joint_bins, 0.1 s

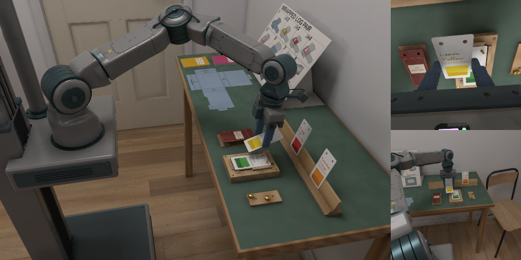R joints -24 70 -79 84 -115 -84 -55, 607 -155 83, -8 0 -100, -2 -100 0, 53. Torso joints 474. Base. Camera 252 -886 715, 16 78 -61, 98 -20 0

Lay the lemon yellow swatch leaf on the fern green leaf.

134 131 129 120 119 118 129 110 128 128 128 128
